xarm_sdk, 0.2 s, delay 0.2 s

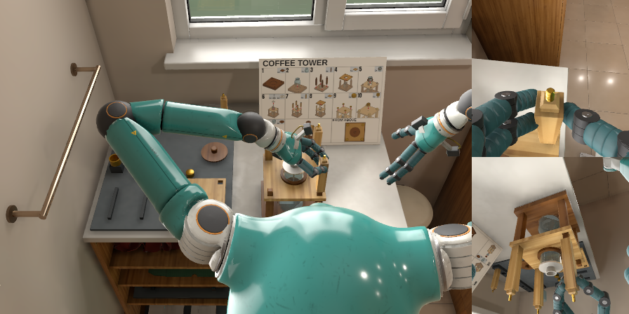R 328 -171 1134, 14 53 -84, -97 24 0, 126, tips 0 -75 146, 12 74 147, -12 74 147. L 330 -3 1083, 14 -76 -63, -99 -16 -2, 15, tips 0 16 145, 12 -17 146, -12 -17 146. Base. Camera -471 95 1971, 67 10 -74, 11 -99 -4
right.set_servo_cartesian([327.7, -170.8, 1133.7, -179.7, 33.1, -103.8])
right.set_gripper_position(850)
right.move_thumb(0.0, -74.9, 145.6)
right.move_index(11.5, 73.6, 146.7)
right.move_middle(-11.5, 73.7, 146.7)
left.set_servo_cartesian([330.3, -3.3, 1082.8, -178.5, -50.7, -81.8])
left.set_gripper_position(104)
left.move_thumb(0.0, 15.7, 144.7)
left.move_index(11.5, -16.6, 146.2)
left.move_middle(-11.5, -16.8, 146.2)
base.move(0.0, 0.0, 0.0)

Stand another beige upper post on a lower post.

right.set_servo_cartesian([327.6, -171.5, 1133.3, -179.7, 33.1, -103.9])
left.set_servo_cartesian([330.2, -2.6, 1074.9, -178.6, -50.6, -81.8])
left.set_gripper_position(5)
left.move_thumb(0.0, -15.2, 126.8)
left.move_index(11.5, 8.2, 134.3)
left.move_middle(-11.5, 8.1, 134.3)
